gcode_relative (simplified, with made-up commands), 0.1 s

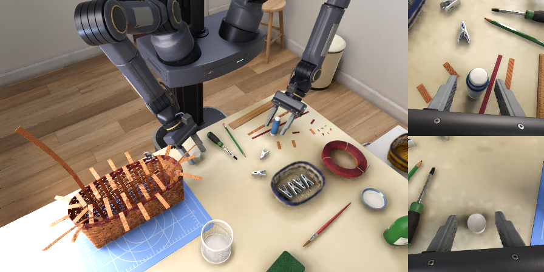R 389 -279 24, 59 24 -77, 38 -93 0, 55. L 449 22 35, 16 -65 -74, -97 -24 0, 55. Camera 917 -605 818, -55 37 -75, 56 83 0

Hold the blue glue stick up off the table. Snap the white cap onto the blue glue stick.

T1 G91 G1 X0.4 Y-0.7 Z-0.5 A0.0 B0.0 C0.0 S15.4
T2 G91 G1 X0.1 Y-1.0 Z-0.6 A0.0 B0.0 C0.4 S15.0
